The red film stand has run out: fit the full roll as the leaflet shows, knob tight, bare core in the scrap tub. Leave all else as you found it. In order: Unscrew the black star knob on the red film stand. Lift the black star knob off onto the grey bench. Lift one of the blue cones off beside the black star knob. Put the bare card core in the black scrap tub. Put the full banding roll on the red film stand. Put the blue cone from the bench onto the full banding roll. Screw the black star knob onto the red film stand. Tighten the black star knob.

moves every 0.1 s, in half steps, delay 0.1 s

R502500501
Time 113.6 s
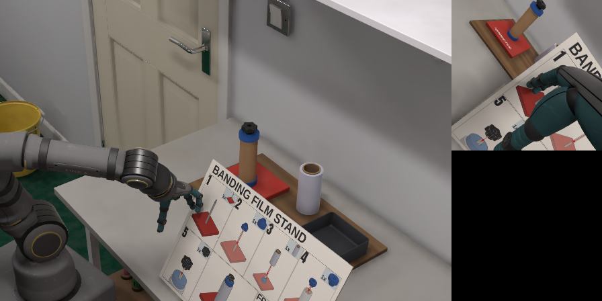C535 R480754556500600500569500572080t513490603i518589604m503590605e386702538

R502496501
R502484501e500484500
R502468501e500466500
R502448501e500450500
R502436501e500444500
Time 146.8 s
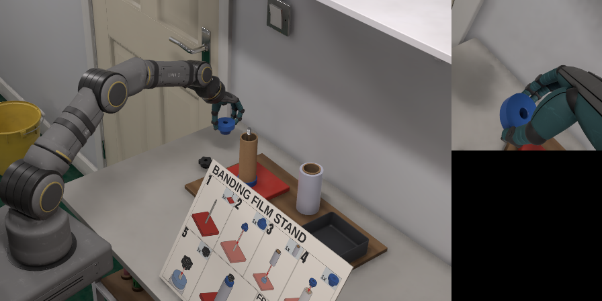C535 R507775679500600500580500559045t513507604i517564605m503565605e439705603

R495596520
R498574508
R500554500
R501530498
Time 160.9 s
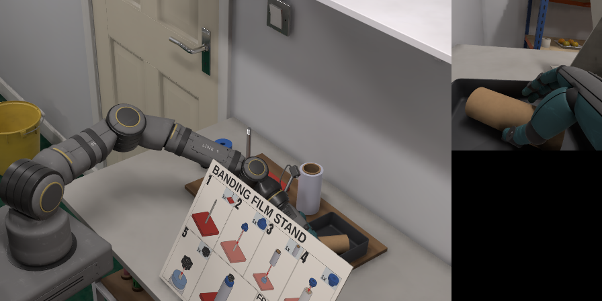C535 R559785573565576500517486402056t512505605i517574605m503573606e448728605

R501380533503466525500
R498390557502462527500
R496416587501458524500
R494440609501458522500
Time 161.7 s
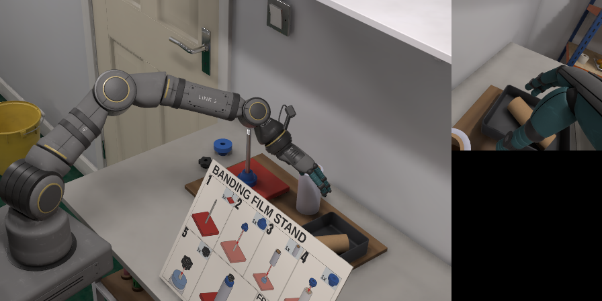C535 R557758597539590522556496417077t512494604i517584605m503584606e446702595

R500512584500478512500
R502526553501486506500
R505526522
R503516507
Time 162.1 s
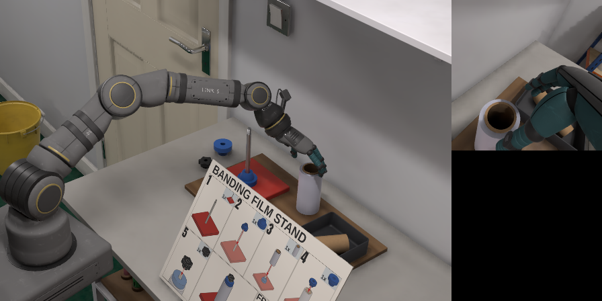C535 R555759613528592526568500427077t512494604i517584605m503584606e448706595

R502506501500500500500
hold
hold
hold
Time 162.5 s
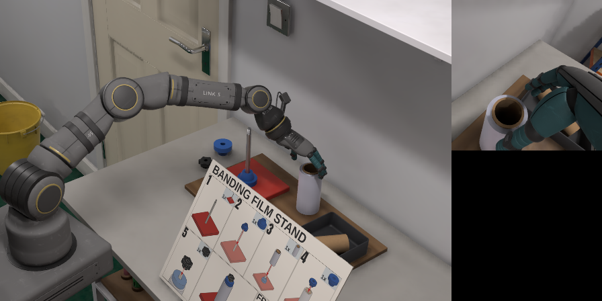C535 R556761614528592527569500427077t512494604i517584605m503584606e449707596

R503512502t500505500i500496500m500496500
R506526506t501506501i500497501m500499500
R511540509t500502500i500499500
R513546513t500502500i500499500m501500500
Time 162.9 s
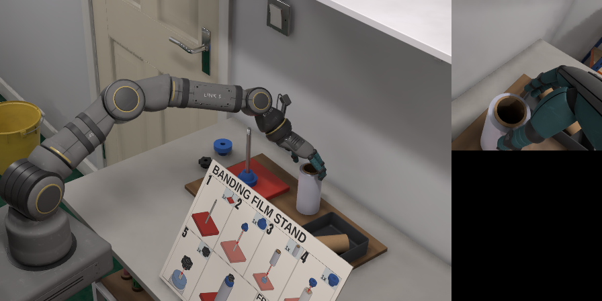C535 R556764615528592527569500427071t513498605i517581606m503582606e449708596

R513542510t500509501i500494501m500496500
R509532508t500500499i500499500m500497500
R507518504t500506500i500497500
Rt500496499i500503499
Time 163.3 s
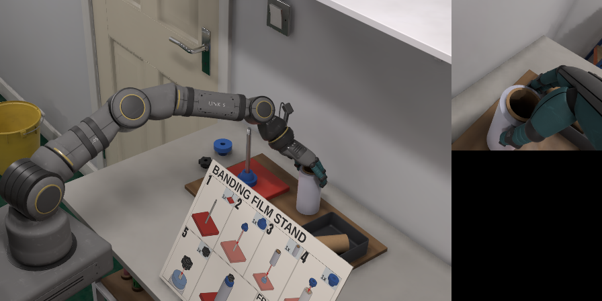C535 R558770616528592527569500427064t513502605i517578606m503580606e452713596

Ri500501499
R500500500
hold
hold
Rt500505500i500495500m500496500
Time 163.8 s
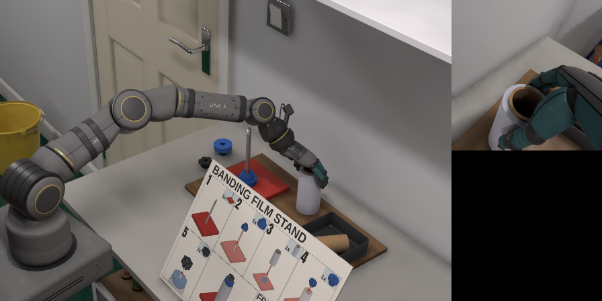C535 R559771617528592527569500427067t512499604i517579605m503580606e452715596

hold
Rt500505500i500495500m500496500
Rt500505500i500495500m500495500
Rt500505500i500495500m500495500
Rt500505500i500495500m500495500
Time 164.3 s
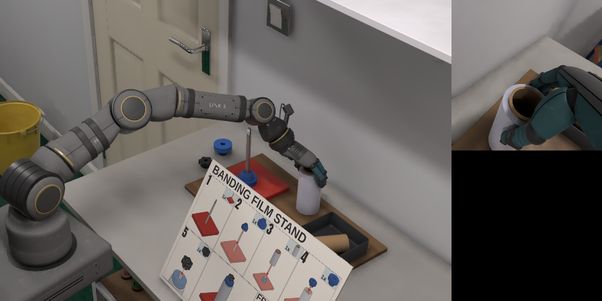C535 R559771617528592527569500427057t513505604i517574605m503575606e452715596

Rt500499500i501500500m500498500
Rt501510500i500494500m500497499
Rt501521498i500487499m500494499
Rt502530495i499481498m500491498
R500498500
R500494500t502529494i499480497m501489498
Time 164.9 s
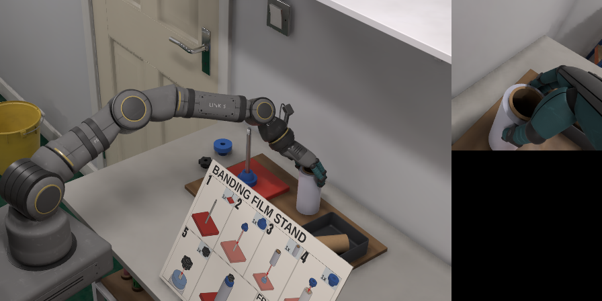C535 R558771617528592527569500427051t513508604i518571605m503572605e452715596

R500476500
R500446500
R496416500500498500500
R491392504500496500500
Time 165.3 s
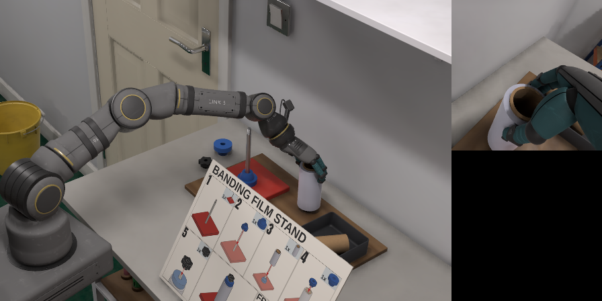C535 R559767617528592527569500427051t513508604i518571605m503572605e452713596

R478380512500490500500
R463380522500484500500
R449384530500478500500
R441388534500474500500
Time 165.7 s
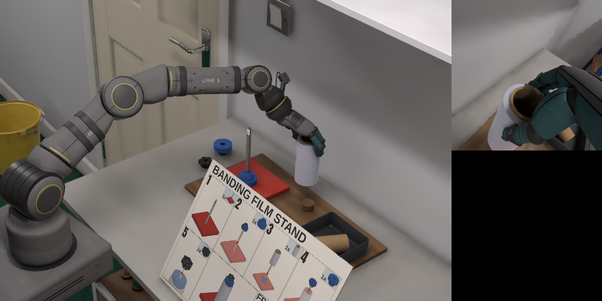C535 R555748619527592529573500432051t513508604i518571605m503572605e449705594

R437392537500472500500
R435396540500470500500
R429406543500472500500
R417422550499478502500
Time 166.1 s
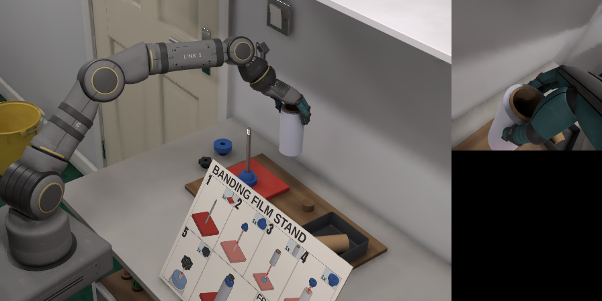C535 R544730625522592532583500444051t513508604i518571605m503572605e440693592

R409446557499484502500
R404472561499490502500
R413492554
R429502543
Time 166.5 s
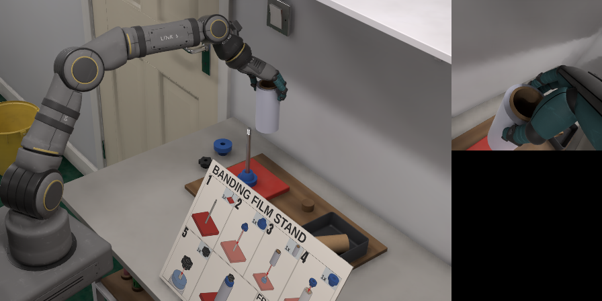C535 R529722635519592534588500452051t513508604i518571605m503572605e430685590

R454504528
R477502514
hold
hold
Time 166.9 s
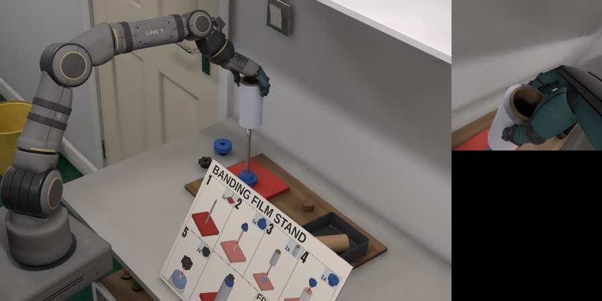C535 R521722639519592534588500452051t513508604i518571605m503572605e423682590

hold
R498506496
R497518493
R497540493
R499560494
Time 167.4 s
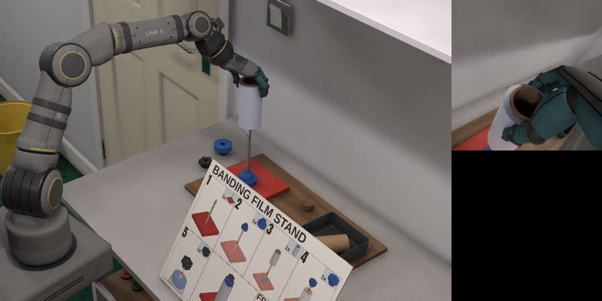C535 R521724639518592534588500452051t513508604i518571605m503572605e423682590

R499582497
R500596500
R501606498
R501608498
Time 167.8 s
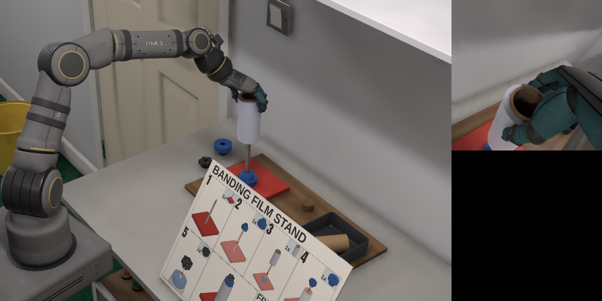C535 R520735639518592534588500453051t513508604i518571605m503572605e422683591

R501604498
R500596500
R500578500
R499562497
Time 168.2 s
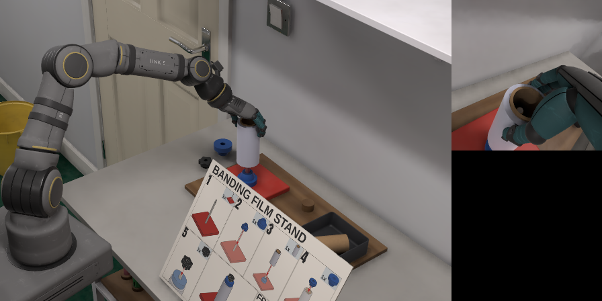C535 R521753639518592534588500452051t513508604i518571605m503572605e423687596

R499546497
R499536497
R500522500
hold
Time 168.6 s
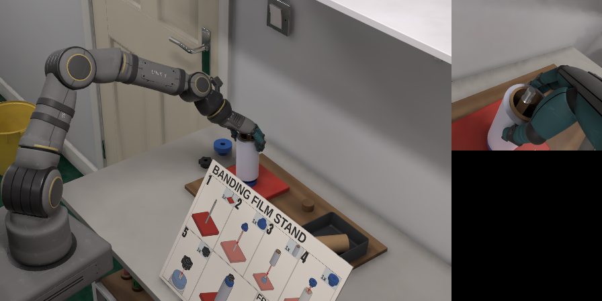C535 R520762639518592534588500452051t513508604i518571605m503572605e423690599

R501502498
hold
R501502498
hold
Rt500515499i499490500m501495500
R500502500500498500500t499500500i500499500m500499500
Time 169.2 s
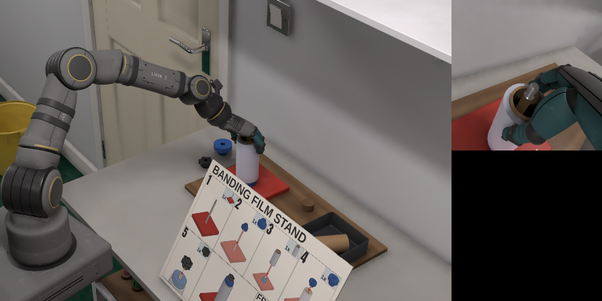C535 R521764639518592534588500452051t513508604i518571605m503572605e424691600

Rt500499500i500501500m500501500
Rt500499500i500501500m500502500
R501498498t500499500i500502500m500503500
R501490498t500498500i500503500m500503500
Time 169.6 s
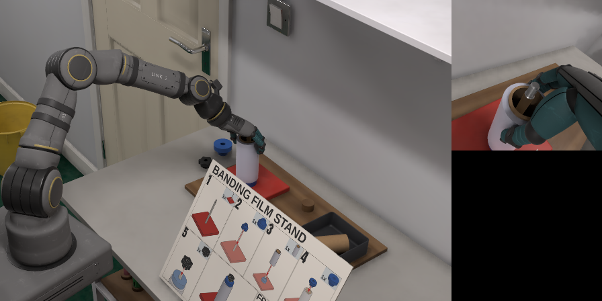C535 R520764639518592534588500453055t513505604i518573605m503574605e423691600

R503470499497494501500t500491500i500509500m500508500
R503440499492484505500
R502416504486474508500t499494500i499505500m500504500
R500402512480468509500i499500500
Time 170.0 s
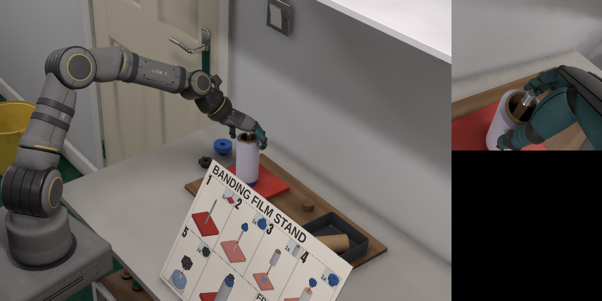C535 R520758639516593533590500457071t513498605i518581606m503581605e424689598

R493416531476462509500t500501500
R486446557477458507500t500501500i500499500
R479478576477456507500
R474498588478456505500
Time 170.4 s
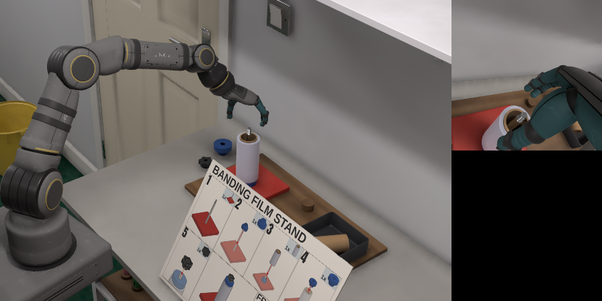C535 R519746644505597523597500478070t513498605i518581606m503581605e426686592

R474512588479456504500
R474526585483456501500
R477544580486454501500
R477562575489454498500
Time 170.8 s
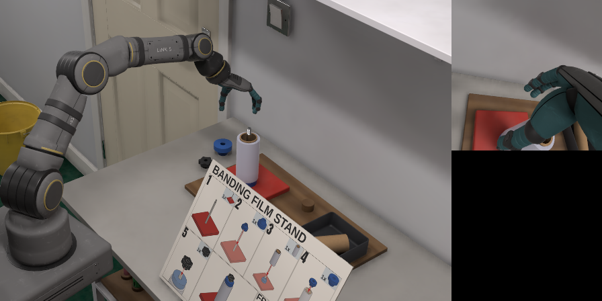C535 R514748658499599511600500503070t513498605i518581606m503581605e430691597

R479576569492452498500
R479584565492452498500
R479586565492452498500
R479586565495452497500
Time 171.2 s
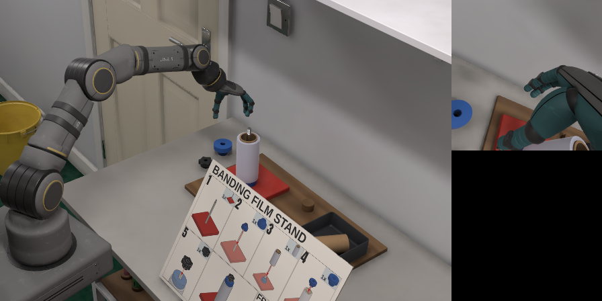C535 R510761670498600505595500530070t513498605i518581606m503581605e433697601

R480590563495454497500
R480594558495456497500
R486590545497466498500
R491578530498478499500
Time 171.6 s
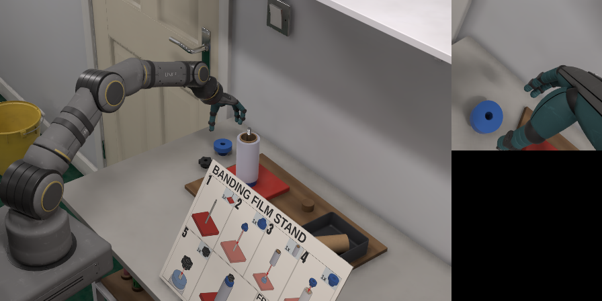C535 R506776680499600500585500553070t513498605i518581606m503581605e437706605

R496554514500488500500
R500530504
hold
hold
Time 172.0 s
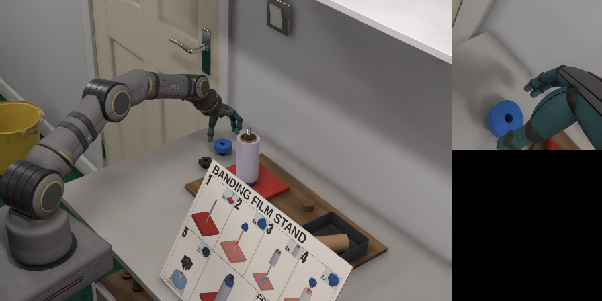C535 R506785683500600500580500560070t513498605i518581606m503581605e440713606

hold
R499510497t500502500i500498500m500497500
R499522497t500503500i500499500m500499500
R500534496t500512501i500493501m500496500
R501538498t500501500i500499500m500499500
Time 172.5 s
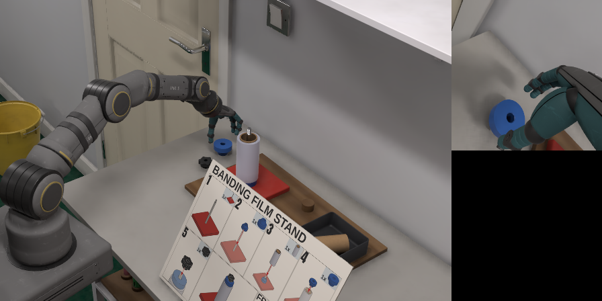C535 R505786683500600500580500560067t513499605i518579606m503579605e440714607

R501534498t500510500i500494500m500496499
R501526498t500496499i500502499m500499500
Rt500505500i500498500m500497500
R501506498501500498500t500495500i500503500m500501501
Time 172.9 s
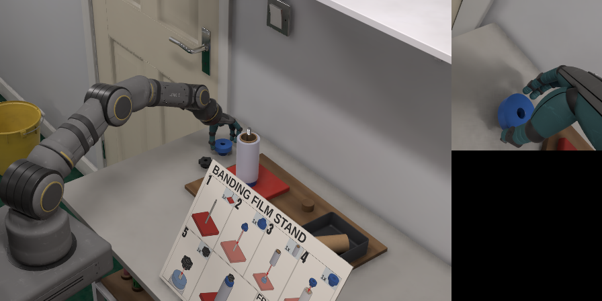C535 R505792683500600500580500560056t513507605i518575606m503576605e440717607

Rt500496500m500501500
hold
hold
hold
